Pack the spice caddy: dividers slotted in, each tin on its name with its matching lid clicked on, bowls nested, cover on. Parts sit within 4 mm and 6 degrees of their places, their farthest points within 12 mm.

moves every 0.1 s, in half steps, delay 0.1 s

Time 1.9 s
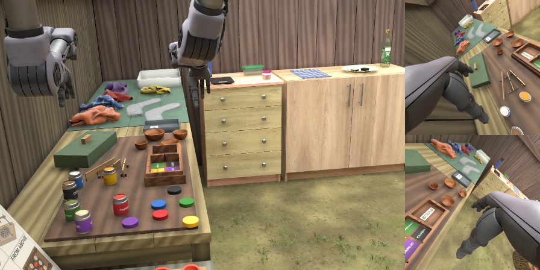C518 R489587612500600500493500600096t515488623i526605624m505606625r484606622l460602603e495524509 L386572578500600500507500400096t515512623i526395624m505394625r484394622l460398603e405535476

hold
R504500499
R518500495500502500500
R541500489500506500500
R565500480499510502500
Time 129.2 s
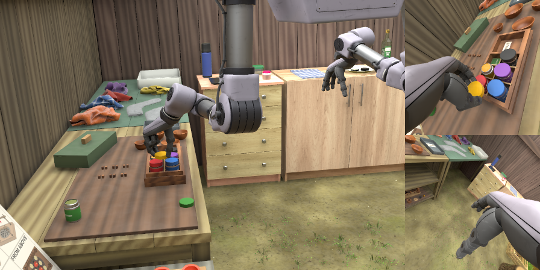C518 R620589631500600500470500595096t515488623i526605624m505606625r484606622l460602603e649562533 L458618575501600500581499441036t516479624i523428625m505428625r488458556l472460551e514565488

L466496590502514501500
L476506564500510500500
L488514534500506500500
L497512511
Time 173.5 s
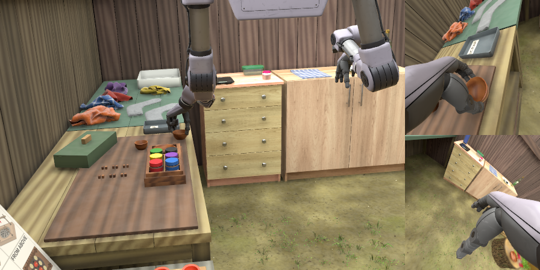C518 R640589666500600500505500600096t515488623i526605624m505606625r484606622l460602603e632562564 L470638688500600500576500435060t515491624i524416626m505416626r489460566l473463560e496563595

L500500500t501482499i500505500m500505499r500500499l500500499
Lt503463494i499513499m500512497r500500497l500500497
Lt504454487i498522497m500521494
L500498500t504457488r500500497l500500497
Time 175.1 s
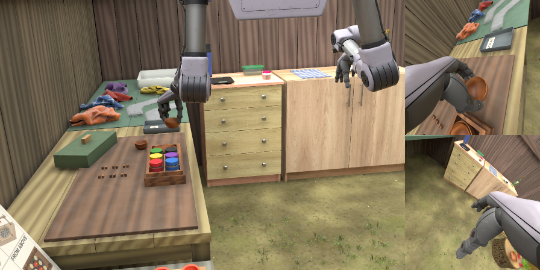C518 R640589666500600500505500600096t515488623i526605624m505606625r484606622l460602603e632562564 L464616657500600500576500434057t515488624i524416625m505416625r488457556l472460551e490564561

L483500397t503464492
L481502396t504464491
L483506399
L484510407
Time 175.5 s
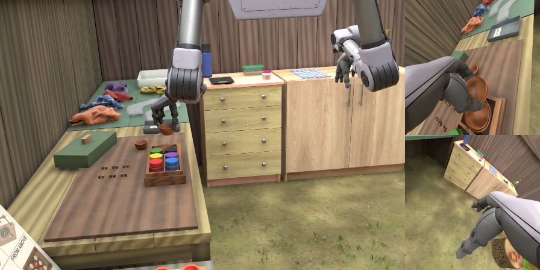C518 R640589666500600500505500600096t515488623i526605624m505606625r484606622l460602603e632562564 L459616632499600500576501434057t515488624i524416625m505416625r488457555l472460551e482554535

L490520443
L496526478
L499520496
hold
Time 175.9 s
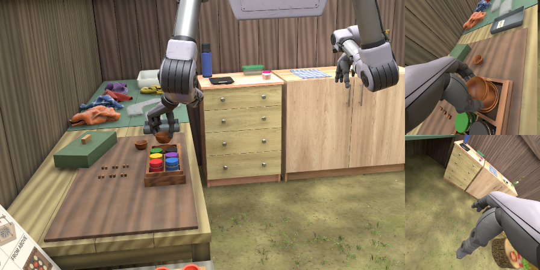C518 R640589666500600500505500600096t515488623i526605624m505606625r484606622l460602603e632562564 L458620624499600500576500434057t515488624i524416625m505416625r488457555l472460551e480550529

L500502500
Lt503465492
hold
hold
L498508499498498499500
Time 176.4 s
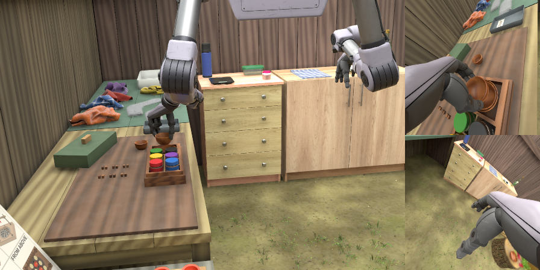C518 R640589666500600500505500600096t515488623i526605624m505606625r484606622l460602603e632562564 L458620624499600500576500434057t515488624i524416625m505416625r488457555l472460551e480550529

L498518499
L498528499498500499500
L499534498
L500532500
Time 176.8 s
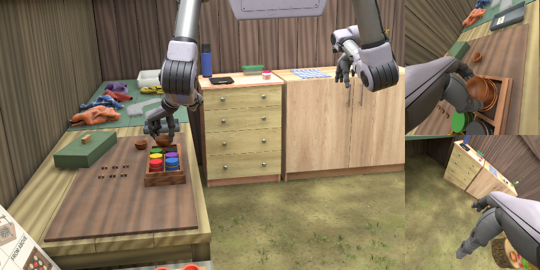C518 R640589666500600500505500600096t515488623i526605624m505606625r484606622l460602603e632562564 L457625624500600499576499435057t515488624i524416625m505416625r488457555l472460551e481551531

L502526501
L500516500
L498508499t503474496i499514499m500513498
Lt501491500i500505500m500505500
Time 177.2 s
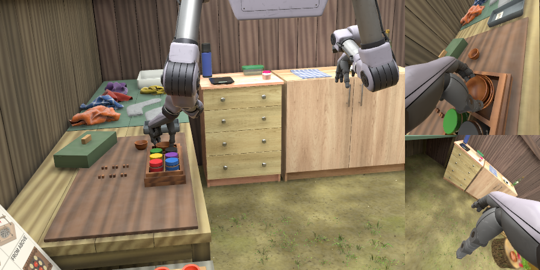C518 R640589666500600500505500600096t515488623i526605624m505606625r484606622l460602603e632562564 L457630624500600498576499435057t515488624i524416625m505416625r488457555l472460551e482552532

Lt500501500i500499500m500499500
L502500501
Li500499500m500499500
Lt500500499i500499500m500499500
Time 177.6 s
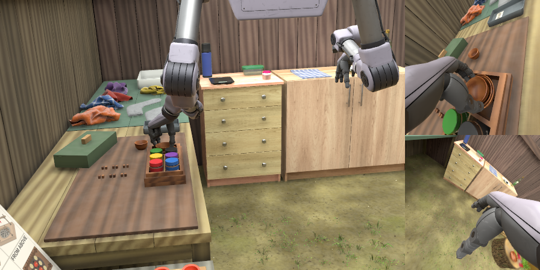C518 R640589666500600500505500600096t515488623i526605624m505606625r484606622l460602603e632562564 L457630624500600499576499435062t515491625i524414625m505414625r488457555l472460551e482552532

Lt500502500i500497500m500497500
Lt500507500i501493500m500493500r500501503l500501502
Lt500509500i501491500m500492500r500501505l501502505
Lt500506500i500495500m500495500r500501506l501503506
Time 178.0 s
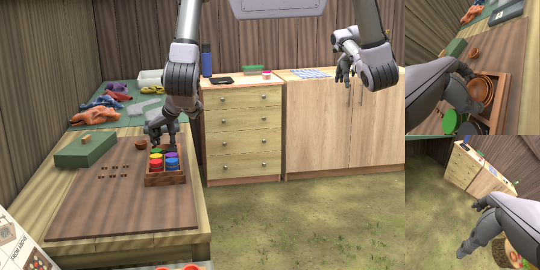C518 R640589666500600500505500600096t515488623i526605624m505606625r484606622l460602603e632562564 L457630624500600499576499435071t515495624i525409626m505409626r488458557l472461552e482552532

Lt500502500i500499500m500499500r500501506l500501505
Li500502500m500502500r500501505l500500504
Li500503500r500501504
Lt500499500
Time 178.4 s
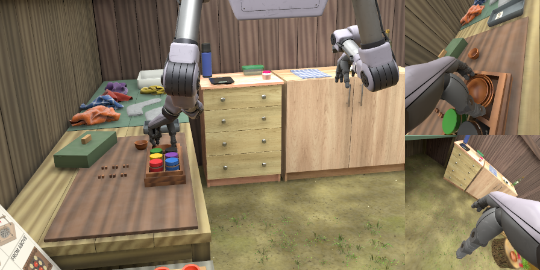C518 R640589666500600500505500600096t515488623i526605624m505606625r484606622l460602603e632562564 L457630624500600499576499435078t515499624i525406626m505407626r489459564l473462558e482552532

Ll500500501
L500498500
L500488500
L497474503t500498500i500501500m500502500
L484462518t500496500i500504500m500504500
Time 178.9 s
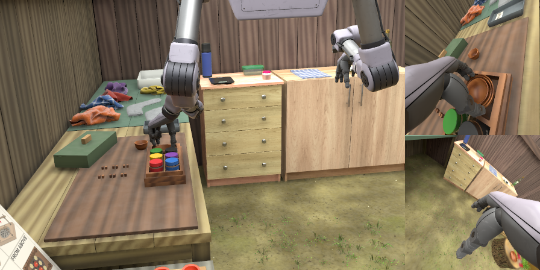C518 R640589666500600500505500600096t515488623i526605624m505606625r484606622l460602603e632562564 L457628624500600499576499435075t515498624i525408626m505408626r489460566l473462560e481551531

L470458537t501490500m500504499r500500499l500500499
L453472559t500499500i500501500m500501500r500500501l500500501
L444490573t500498500i500501500m500501500r500500501l500500501
L441498578t500503500r500500501l500500501
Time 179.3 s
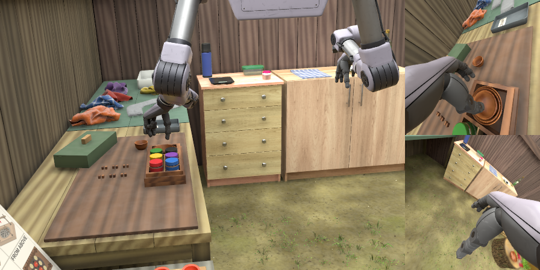C518 R640589666500600500505500600096t515488623i526605624m505606625r484606622l460602603e632562564 L450622633500600499576499435066t515493624i524411626m505412625r489460566l473462560e470553540

L439498578502500501500t500501500
L439500576l500500499
L439502576
L448514568
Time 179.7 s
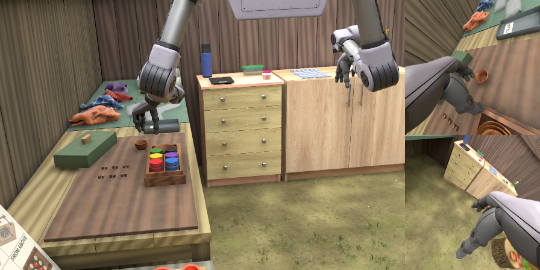C518 R640589666500600500505500600096t515488623i526605624m505606625r484606622l460602603e632562564 L437622650500600499576499435067t515494624i524412626m505412625r489460567l473462560e461555556

L458528556502500501500
L475534534
L490530514
L498520501
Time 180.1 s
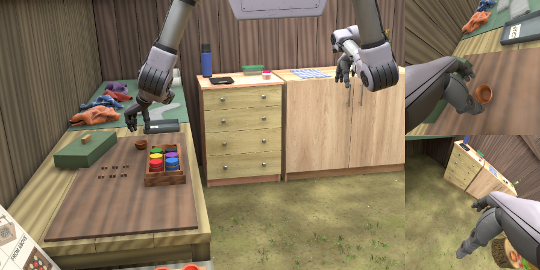C518 R640589666500600500505500600096t515488623i526605624m505606625r484606622l460602603e632562564 L430627661500600500576500435067t515494624i524412626m505412625r489460567l473462559e461557566

hold
hold
hold
hold
L502510499
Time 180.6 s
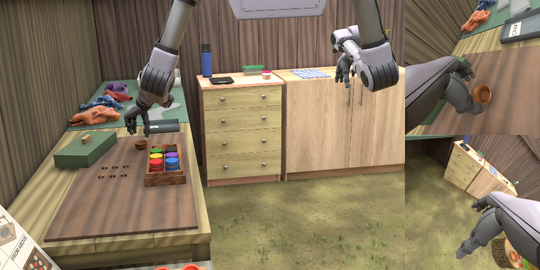C518 R640589666500600500505500600096t515488623i526605624m505606625r484606622l460602603e632562564 L430629661500600500576500435067t515494624i524412626m505412625r489460567l473462559e462558567

L502520499
L502530501
L501534502
L502532501
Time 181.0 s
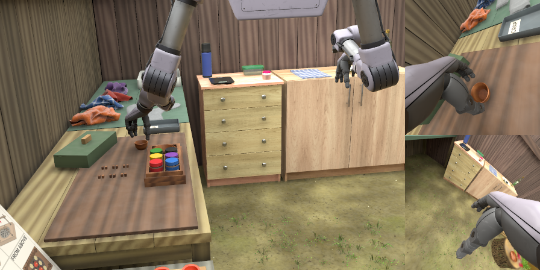C518 R640589666500600500505500600096t515488623i526605624m505606625r484606622l460602603e632562564 L430633660500600500576500435067t515494624i524412626m505412625r489460567l473462559e464559568

L502524499t500498500i500501500m500502500
L498514499t500495500i500505500m500505500
Lt500491500i499508500m500508500
L500502500t500489500i499510500m500510500
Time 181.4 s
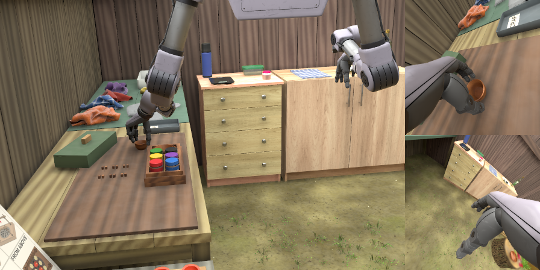C518 R640589666500600500505500600096t515488623i526605624m505606625r484606622l460602603e632562564 L430638661500600500576500435060t515491624i524415626m505416625r489460567l473462559e466560570

Lt500489500i499510500m500511500
Lt500495499i500503499m500503499r500500499
Lt502478496i499509499m500509497r500500497l500500498
Lt503461488i499516496m500516494
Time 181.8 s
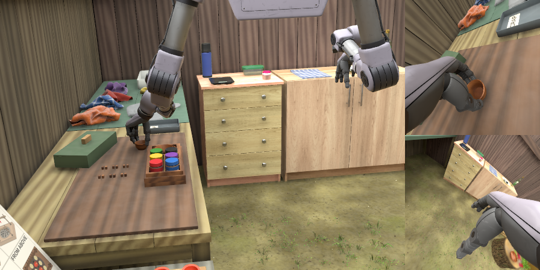C518 R640589666500600500505500600096t515488623i526605624m505606625r484606622l460602603e632562564 L430638661500600500576500435049t515486625i523422626m505422626r489460566l473462559e466560570

Lt504458486i498520496m500520494r500500497l500500497
L500498500t504457485i498523495m500523493r500500497
L500484500i498523495r500500497l500500498
L500464500r500500497l500500498
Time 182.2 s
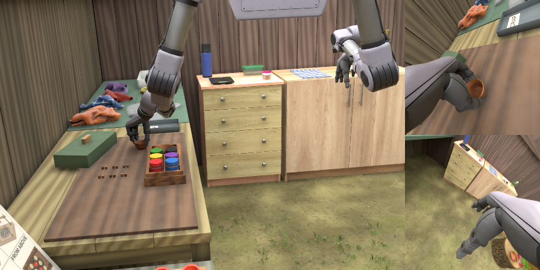C518 R640589666500600500505500600096t515488623i526605624m505606625r484606622l460602603e632562564 L430638661500600500576500435045t514483624i523423625m505422625r489460562l473462556e466560570

L501436498t505458485i498522495r500500497l500500498
L505412491t505460486i498521495m500521493l500499498
L522416469t505462488i498520496m500520494r500499497l500499498
L543434446t504463488i499519496l500499498
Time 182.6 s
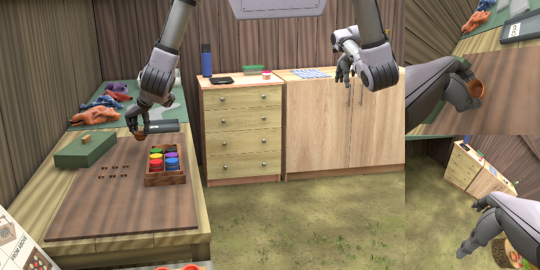C518 R640589666500600500505500600096t515488623i526605624m505606625r484606622l460602603e632562564 L431623659500600500576501435045t514483624i523423625m505422625r489460559l473462554e459556561

L560464426t504464489m500519494l500499498
L567488416t504465489i499518496r500499499
L568500414t504466490m500519495l500499499
L568502414r500498499l500499499
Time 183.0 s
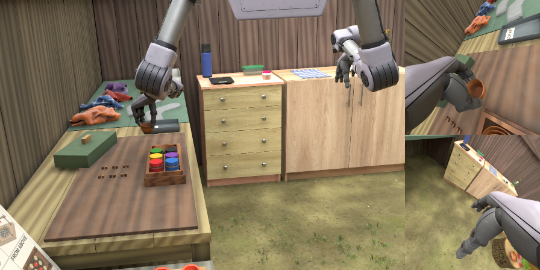C518 R640589666500600500505500600096t515488623i526605624m505606625r484606622l460602603e632562564 L443616643500600500576500435046t515483624i523423625m505422625r488458556l472461551e465553543

L565502415m500518495
L559504422
L541514448
L520524477
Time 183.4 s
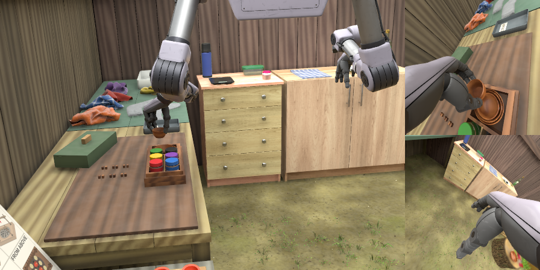C518 R640589666500600500505500600096t515488623i526605624m505606625r484606622l460602603e632562564 L456617625500600500576500435046t515483624i523423625m505422625r488457556l472460551e478549529

L506520495
hold
hold
hold
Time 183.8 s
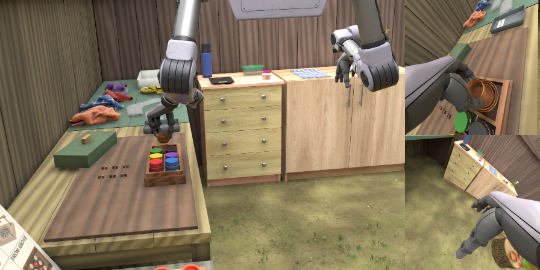C518 R640589666500600500505500600096t515488623i526605624m505606625r484606622l460602603e632562564 L458620624500600500576500435046t515483624i523423625m505422625r488457556l472460551e480550529

L500508500
L500518500498502499500
L501530498
L500534500
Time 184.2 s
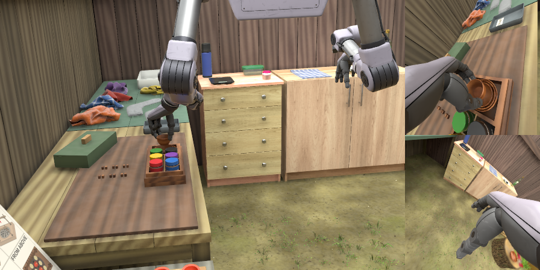C518 R640589666500600500505500600096t515488623i526605624m505606625r484606622l460602603e632562564 L458623624500600499575499434046t515483624i523423625m505422625r488457556l472460551e480550530

L500534500
L500528500
L501518498
L500508500t502474494i499513498m500514497
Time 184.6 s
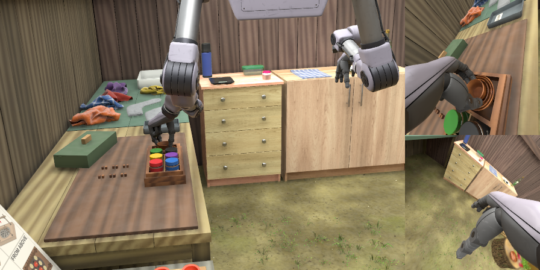C518 R640589666500600500505500600096t515488623i526605624m505606625r484606622l460602603e632562564 L458629624500600499575499434046t515483624i523423625m505422625r488457556l472460551e481552532

Lt501491499i500504500m500505499
Lt500501500i500499500m500499500
L500500500
Li500499500m500499500
